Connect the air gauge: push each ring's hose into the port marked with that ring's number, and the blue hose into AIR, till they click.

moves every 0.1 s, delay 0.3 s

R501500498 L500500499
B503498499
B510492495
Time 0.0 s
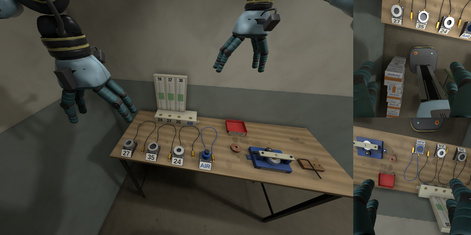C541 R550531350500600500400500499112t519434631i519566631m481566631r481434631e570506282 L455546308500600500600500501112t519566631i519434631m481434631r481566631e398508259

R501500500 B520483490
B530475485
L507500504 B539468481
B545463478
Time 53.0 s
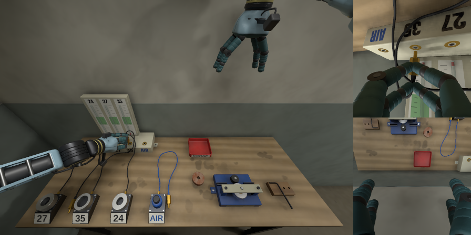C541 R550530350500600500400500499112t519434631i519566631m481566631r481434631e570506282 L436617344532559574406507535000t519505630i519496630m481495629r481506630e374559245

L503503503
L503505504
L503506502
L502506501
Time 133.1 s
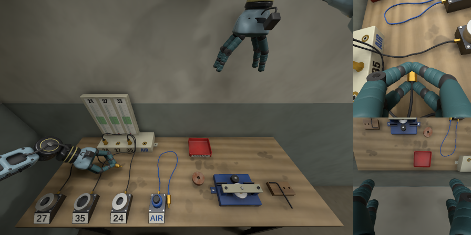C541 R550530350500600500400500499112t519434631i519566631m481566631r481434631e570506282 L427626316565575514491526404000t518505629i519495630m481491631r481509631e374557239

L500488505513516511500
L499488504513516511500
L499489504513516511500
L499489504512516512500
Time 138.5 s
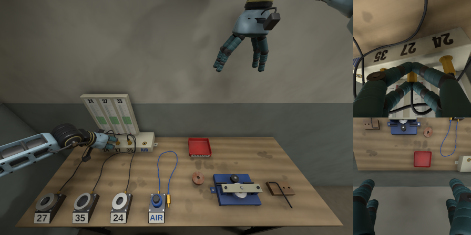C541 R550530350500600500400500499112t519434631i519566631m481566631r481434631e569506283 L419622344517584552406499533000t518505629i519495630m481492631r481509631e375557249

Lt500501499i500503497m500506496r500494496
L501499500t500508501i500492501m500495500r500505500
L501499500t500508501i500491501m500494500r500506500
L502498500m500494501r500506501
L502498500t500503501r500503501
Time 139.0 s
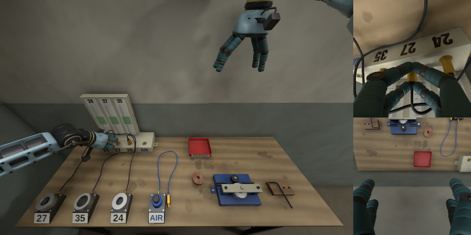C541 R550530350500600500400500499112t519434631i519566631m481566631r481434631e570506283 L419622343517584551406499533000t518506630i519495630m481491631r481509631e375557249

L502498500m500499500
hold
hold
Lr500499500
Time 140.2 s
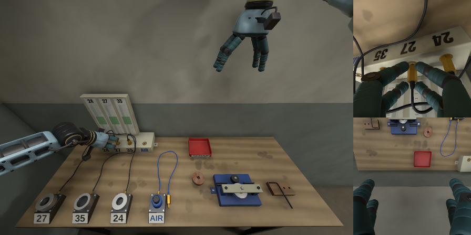C541 R550530350500600500400500499112t519434631i519566631m481566631r481434631e570506282 L419622344517584551406499533006t518511631i519489631m481488631r481512631e375557250

L501501499t500497499i500505498m500506498r500492497
L501503499t500495497i500508496m500510496r500488496
L501505499t500498498i500503498m500506498r500492498
L501508499i500503498m500505498
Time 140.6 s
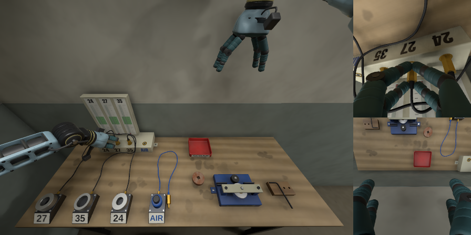C541 R550530350500600500400500499112t519434631i519566631m481566631r481434631e570506282 L419622344517584551406499533000t518506632i519493631m481489631r481511631e375557250

L501510499r500494498
L500513499
L500514499
L500515499
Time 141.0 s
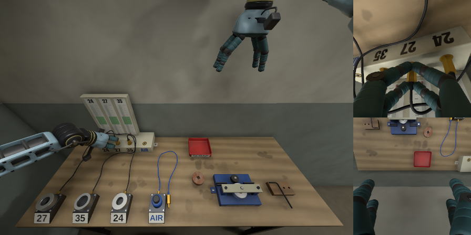C541 R550530350500600500400500499112t519434631i519566631m481566631r481434631e570506283 L419622344517584552406499533000t518506631i519493631m481489631r481509631e375557250

L500515499
L500515498
hold
hold
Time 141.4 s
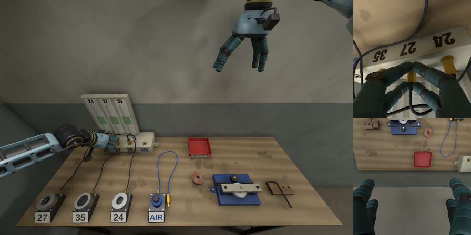C541 R550530350500600500400500499112t519434631i519566631m481566631r481434631e569507284 L419623345517583553406499533000t518506631i519493630m481489631r481508630e375558251

hold
hold
L501507498
L501503498
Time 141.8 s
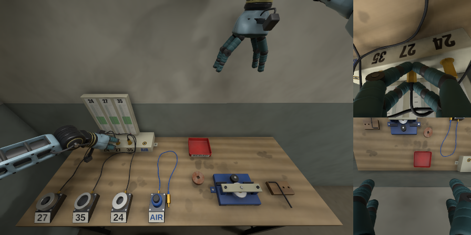C541 R550530350500600500400500499112t519434631i519566631m481566631r481434631e569507284 L419624345517583553406499533000t518506631i519493630m481489630r481509630e375558251

L501500499
L501497499
L502497499
Li500502498
L502498499
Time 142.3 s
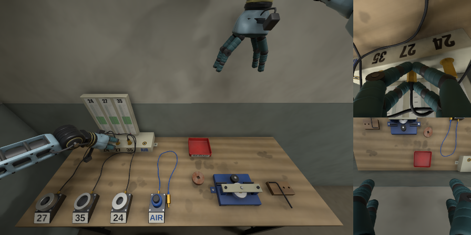C541 R550530350500600500400500499112t519434631i519566631m481566631r481434631e569506283 L419624344517584552406499533000t518506631i519493630m481489631r481509631e375557250

Lt500499499i500503499
Lt500498499
hold
Lt500501500i500500499m500503499r500496498
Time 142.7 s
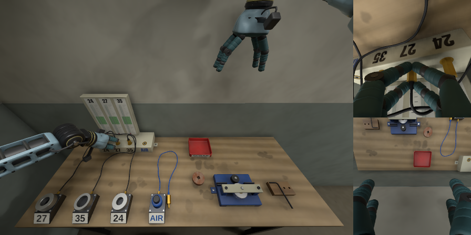C541 R550530350500600500400500499112t519434631i519566631m481566631r481434631e570506282 L419623344517584551406499533000t518506630i519493630m481489631r481510632e376557250

Lt500506501i500495500m500498500r500502499
Lt500509501i500492501m500496500r500505500
Lm500495500r500505500
Lr500504500
Lm500498500
hold
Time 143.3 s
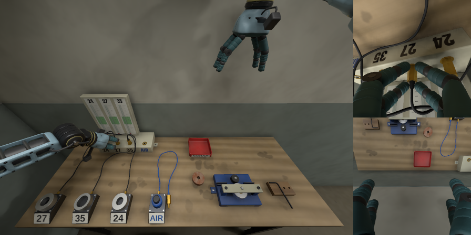C541 R550530350500600500400500499112t519434631i519566631m481566631r481434631e570506282 L419623344517584551406499533009t518513631i519488631m481487631r481513631e375557250

Li500499500
L500497496498500500500
L499494493496499501500
L498490487491498501500
L500487481487497502500
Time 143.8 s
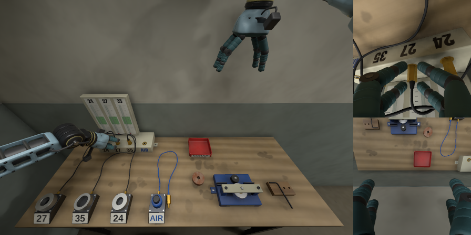C541 R550530350500600500400500499112t519434631i519566631m481566631r481434631e570506282 L419623344517585551406499533014t518516631i519485631m481484631r481516631e375557250

L507486476483496503500
L518487472480495503500
L533493471478495503500
L545498471477494503500e513494539
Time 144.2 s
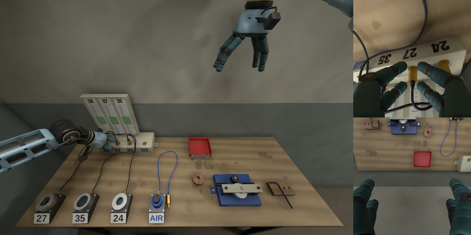C541 R550530350500600500400500499112t519434631i519566631m481566631r481434631e570506282 L419620339515590542405501531015t518516631i519485631m481484631r481516631e375556249

L553502471476495504500e518495547
L557503471476495504500e524496551
L559504470477495504500e528499551
L559504470477495504500e534500551
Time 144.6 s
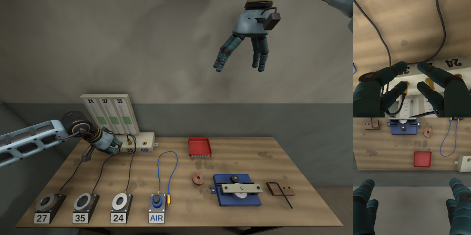C541 R550530350500600500400500499112t519434631i519566631m481566631r481434631e570506282 L429619329510598519403505524015t518516631i519485631m481484631r481516631e377556256

L559505470477494503500e537501549
L559505470477494503500
L559506470477494503500
L559506470477495503500
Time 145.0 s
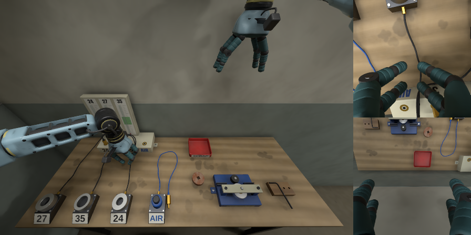C541 R550530350500600500400500499112t519434631i519566631m481566631r481434631e570506282 L451621317504599489401506515015t518516631i519485631m481484631r481516631e389555277

L559506470477495503500
L558506471478495503500
L554508472478494503500
L549510475478494502500
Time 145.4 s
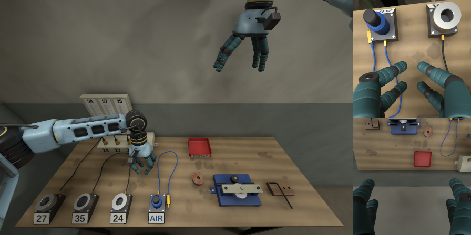C541 R550530350500600500400500499112t519434631i519566631m481566631r481434631e570506282 L469622308502594466400505508015t518516631i519485631m481484631r481516631e400556288

L539512480480494502500
L528514486482495502500
L515513491487497501500
L506511495491498500500
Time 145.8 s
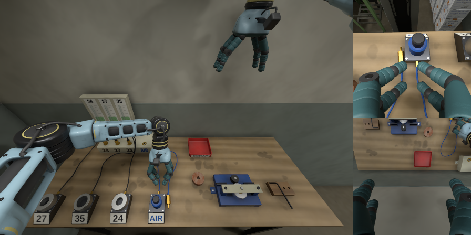C541 R550530350500600500400500499112t519434631i519566631m481566631r481434631e570506282 L487625299501582442400502500015t518516631i519485631m481484631r481516631e417562296

L501507498
L500503499498499500500
hold
hold
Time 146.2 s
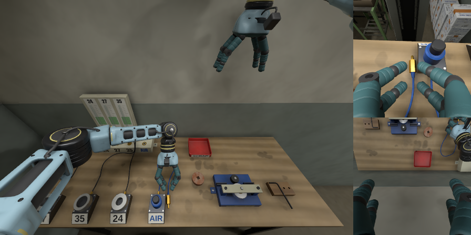C541 R550530350500600500400500499112t519434631i519566631m481566631r481434631e569506282 L492629296502571430400500497015t518516631i519485631m481484631r481516631e426569298

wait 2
L499500499
L498500500
hold
L498500499
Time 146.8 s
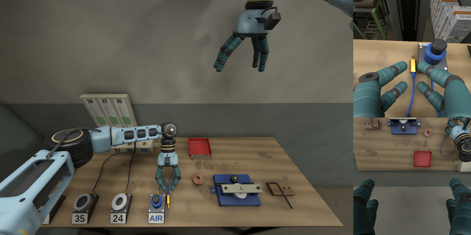C541 R550530350500600500400500499112t519434631i519566631m481566631r481434631e570506282 L492629296503571429400500496015t518516631i519485631m481484631r481516631e427570298

hold
hold
hold
L500501498499501500500
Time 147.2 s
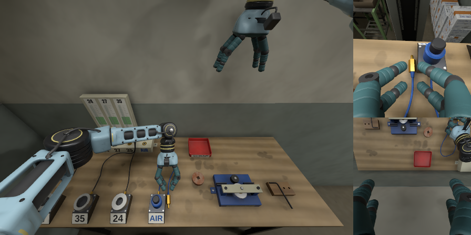C541 R550530350500600500400500499112t519434631i519566631m481566631r481434631e570506282 L492630296503571429400500496015t518516631i519485631m481484631r481516631e426570298

L500504496497502500500
L500508492494504500500
L500512489492506500500
L501515488491507500500
L501516488491506500500
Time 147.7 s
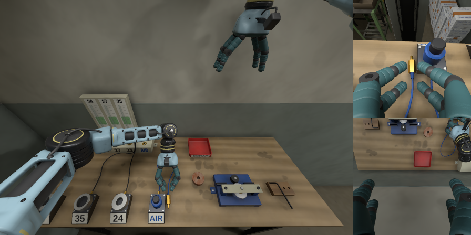C541 R550530350500600500400500499112t519434631i519566631m481566631r481434631e570506282 L492631295501568427400500498015t518516631i519485631m481484631r481516631e428571298

L501513490493505500500
L500510492496503500500
L500506495
L499504497
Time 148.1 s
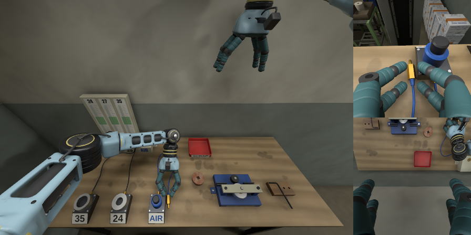C541 R550530350500600500400500499112t519434631i519566631m481566631r481434631e570506282 L492635292496561421400500505015t518516631i519485631m481484631r481516631e432575298

hold
hold
Lt500495500i500505500m500505500r500495500
hold
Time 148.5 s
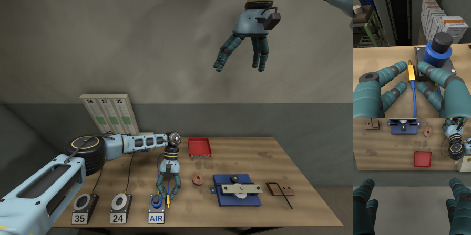C541 R550530350500600500400500499112t519434631i519566631m481566631r481434631e570506282 L492637290494559420400500507015t519515631i519485631m481484631r481515631e434577297

Lt500495500i500505500
L500501498t500494500i500505500m500505500r500495500
Lt500495500i500505500m500505500r500494500
Lt500495500i500505500m500505500
Li500504500m500505500r500493499
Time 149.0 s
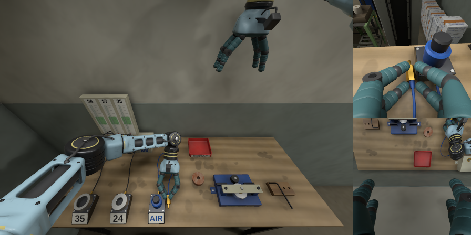C541 R550530350500600500400500499112t519434631i519566631m481566631r481434631e570506282 L492637290494559420400500507005t519510631i519489631m481488631r481514631e434577297

Lt500496498i500506497m500506497r500492496
Lt500490495i500515492m500515492r500482492
Lt500485491i500523486m500523486r500474486
Lt500483491i500526485m500525485r500472485
Li500525485
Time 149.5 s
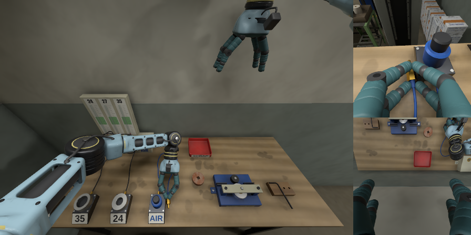C541 R550530350500600500400500499112t519434631i519566631m481566631r481434631e570506282 L492637291494559420400499507000t519506631i519493631m481492631r481512632e434577297

hold
Lt500484491
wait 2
L500497499502500500500
L500492501505500500500
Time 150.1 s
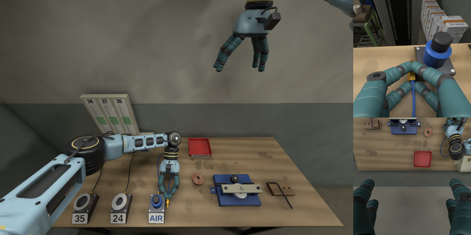C541 R550530350500600500400500499112t519434631i519566631m481566631r481434631e570506282 L492637290494559420400500507000t519504630i519494631m481493631r481511631e434577297

L499483505510500501500
L498477508514500501500
L499478508514500501500
L499483506511500500500m500525485
L499490504
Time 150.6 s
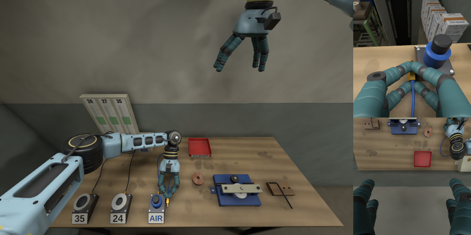C541 R550530350500600500400500499112t519434631i519566631m481566631r481434631e569506282 L492634292494565424400499507000t519504630i519494631m481493631r481510631e431572298

hold
hold
hold
hold
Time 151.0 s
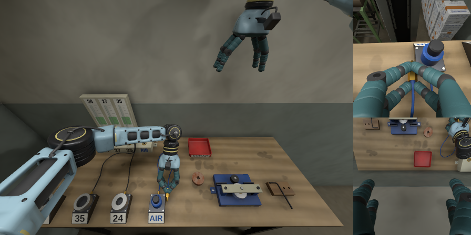C541 R550530350500600500400500499112t519434631i519566631m481566631r481434631e570506282 L492629294494574433400498506000t519504630i519494631m481493631r481510631e429568299

L499498501502501500500t500482490i500527483m500528483r500471483
L499495505505501500500t500481489i500529481m500530481r500469481
L498491512509502498500t500480488i500530480m500530480
L497488519514502497500
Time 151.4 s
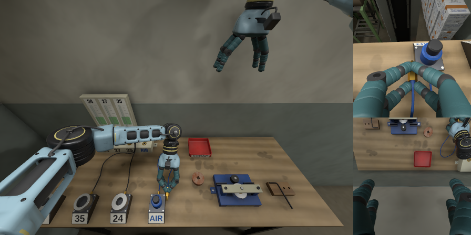C541 R550530350500600500400500499112t519434631i519566631m481566631r481434631e570506282 L492629294494574433400498507000t519504630i519494631m481493631r481510631e429568299

L493485524518503496500
L489484527521504496500
L483485527522505496500r500469481
L478487527523505496500
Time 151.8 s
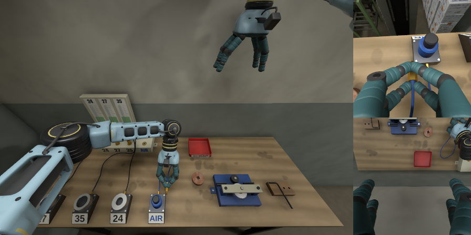C541 R550530350500600500400500499112t519434631i519566631m481566631r481434631e570506282 L491626299494581442400499508000t519504630i519494631m481493631r481510631e427565299

L474488525523505495500
L472489525523505495500
L471489524523505495500
L471490524523504496500
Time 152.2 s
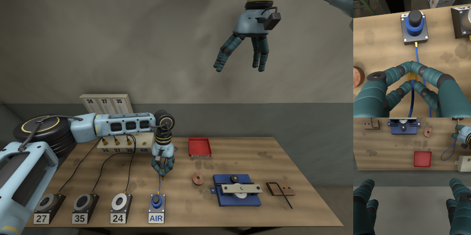C541 R550530350500600500400500499112t519434631i519566631m481566631r481434631e570506282 L485622310496594465401501514000t519504630i519494631m481493631r481510631e420558298

L472490524523504496500
L472490524523504496500
L471490524523505496500
L471490524523505495500
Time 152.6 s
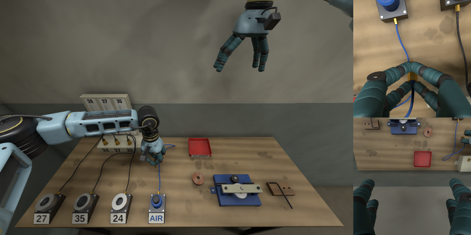C541 R550530350500600500400500499112t519434631i519566631m481566631r481434631e570506282 L476619319501600492402502520000t519504630i519494631m481493631r481510631e408553292

L471490524523505495500
L472491524523504495500
L474494524523504496500e475501472
L478498524523504496500
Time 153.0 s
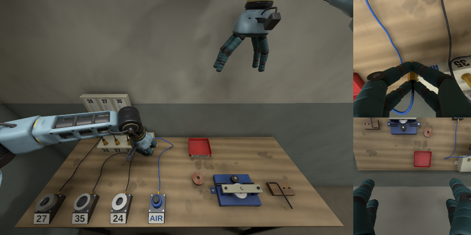C541 R550530350500600500400500499112t519434631i519566631m481566631r481434631e570506282 L465615330508597523404501527000t519504630i519494631m481493631r481510631e393551281

L484502523521504496500
L490506519519504496500
L495507514514503497500
L498507508510502498500
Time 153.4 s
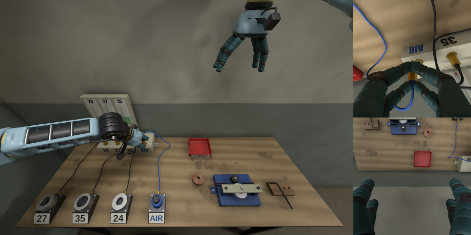C541 R550530350500600500400500499112t519434631i519566631m481566631r481434631e570506282 L457614338513589544405499531000t519504630i519494631m481493631r481510631e387552274

L500504504
hold
L501500499501500500500
hold
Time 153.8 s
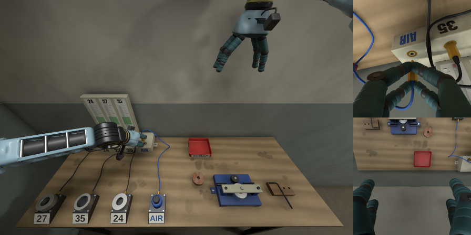C541 R550530350500600500400500499112t519434631i519566631m481566631r481434631e570506282 L455616343518580557406497534000t519504630i519494631m481493631r481510631e384555270

hold
hold
L500501499499500500500t500478486i500533476m500533477r500466477
L500504499498500500500t500477485i500535474m500535474r500464475
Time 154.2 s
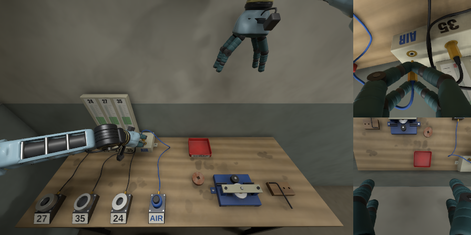C541 R550530350500600500400500499112t519434631i519566631m481566631r481434631e570506282 L455616343518579558406497534000t519504630i519494631m481493631r481510631e384556269

L500508499497500500500i500535473r500463474
L500511499497500500500t500477485m500536474
L500512499
L500511499
L501511499499500500500m500536473
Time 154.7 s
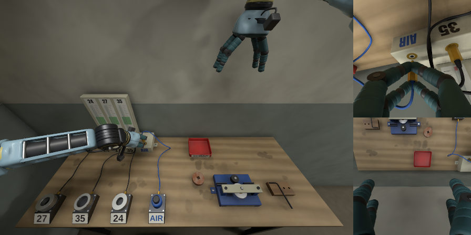C541 R550530350500600500400500499112t519434631i519566631m481566631r481434631e570506282 L455619343518581556406498534000t519504630i519494631m481493631r481509631e384556270

L500513499
L500513500m500531476r500469477
L500512500
L501510499r500468476
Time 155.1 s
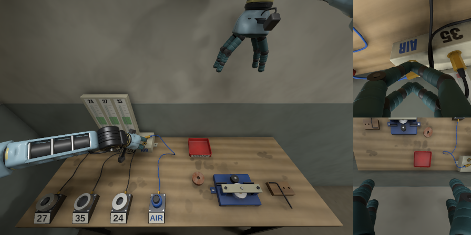C541 R550530350500600500400500499112t519434631i519566631m481566631r481434631e570506282 L455622344518581555406498534000t519504630i519494631m481497629r481505629e384557271

L501508498
L500506498
hold
hold
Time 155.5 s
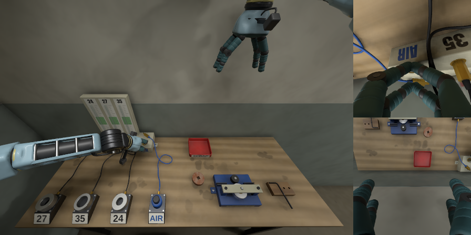C541 R550530350500600500400500499112t519434631i519566631m481566631r481434631e570506282 L455626344518582555406498534000t519504630i519494631m481496630r481505630e385559271

L499502500
L499501499
L499500499
L500496500
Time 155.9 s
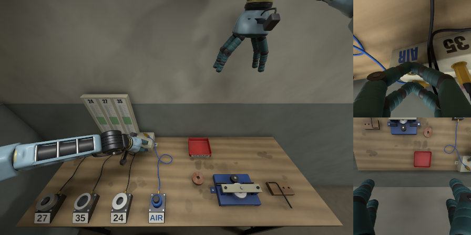C541 R550530350500600500400500499112t519434631i519566631m481566631r481434631e570506283 L455627344518582555406498534000t518503629i519494631m481496630r481505630e385559272

L500491500
L500489500
L501490499
L501494499
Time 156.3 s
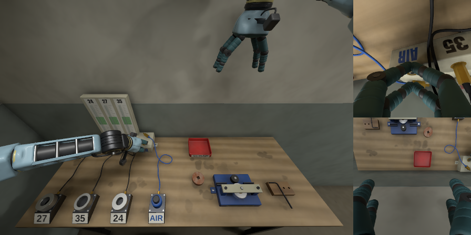C541 R550530350500600500400500499112t519434631i519566631m481566631r481434631e570506282 L455627343518582555406498534000t519503630i519494631m481496630r481505630e385559271

hold
hold
hold
hold
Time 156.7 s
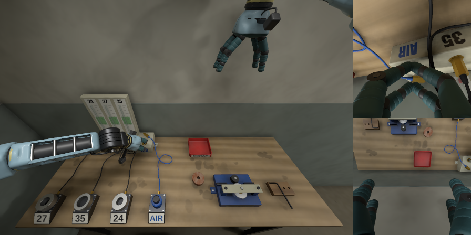C541 R550530350500600500400500499112t519434631i519566631m481566631r481434631e570506282 L455624343518582555406498534000t519503630i519494631m481496630r481505630e385558271

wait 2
L501499499t500482489i500529480m500525482r500475483
Lt500489494i500520488m500517490r500484490
Lt500495497i500511494m500507495r500493496
L501499499t500500499i500502498m500499499r500501499
Lt500495498i500509496m500506497r500494497
Lt500485492i500523486m500520488r500480488
Lt500477485i500534474m500532476r500468477
L502498499500500501500t500480488i500531478m500528480r500472481e501496503
L503496499500502502500t500492495i500516490m500513492r500486492e503494505
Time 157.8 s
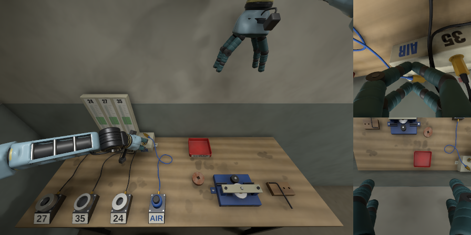C541 R550530350500600500400500499112t519434631i519566631m481566631r481434631e570506282 L455624343518582555406498534000t519505630i519494630m481495629r481507629e385558271

L506492499499504505500t500507501i500497499m500495500r500504500
L510488499498507508500t500513502i500489501m500488502r500511502
L513484500496511511500m500488502
L514483500496513514500m500492502
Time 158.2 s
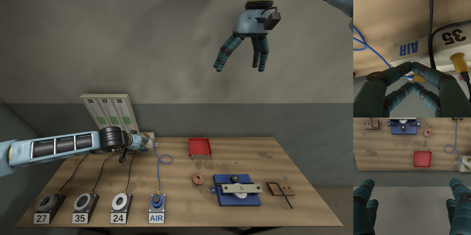C541 R550530350500600500400500499112t519434631i519566631m481566631r481434631e570506282 L456622343517582554407496536000t519506629i519494630m481494629r481507629e386556272

L512486501495515516500t500502500
L510489502495515516500i500499500
L508492503495516516500
L506494503495516516500r500500501
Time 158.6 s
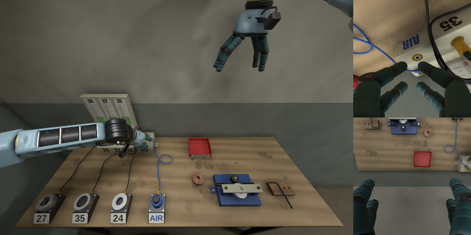C541 R550530350500600500400500499112t519434631i519566631m481566631r481434631e570506282 L460617344512587548414485549016t519517631i519484631m481484631r481516631e390552278

L505495504495516516500t500499500i500501500m500501500r500499500
L505496503495515516500r500499500
L505495503495515517500
L506495503496515517500
